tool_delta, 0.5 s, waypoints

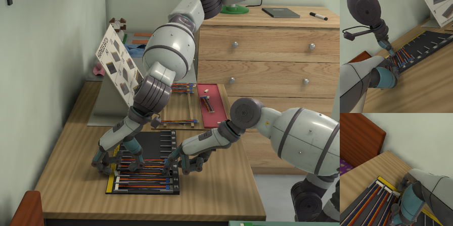R -124 689 1061, 11 99 1, -99 11 -11, 29, tips 24 24 133, 24 93 135, 8 54 92. L 86 685 1035, -7 100 0, 100 7 2, 0, tips 44 -96 117, 40 -139 148, 7 -50 81. Base. Camera 697, 1 42 91, 100 -3 0

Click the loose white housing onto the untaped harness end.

R501489508491500500497t500501501i500498501m500500501 L498505515491498500500t500500500i497524507m500500500 B500500500
